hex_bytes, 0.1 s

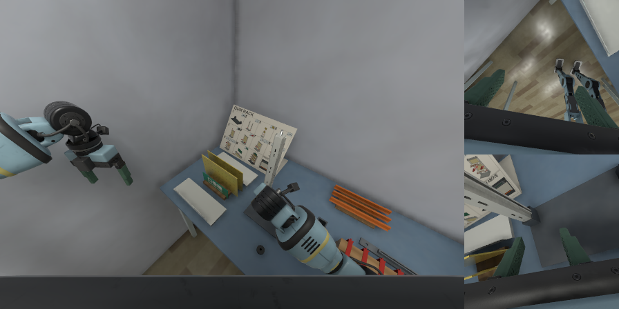R 154 541 325, 28 79 55, 64 27 -72, 56. L -385 397 301, 1 99 -12, 100 -2 -8, 110. Base. Head 0 43. Camera 708, 0 69 73, 100 0 0

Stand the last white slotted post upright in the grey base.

79D89B7E680F7538917E27FD7FC7FF7F9803802000800800800800800
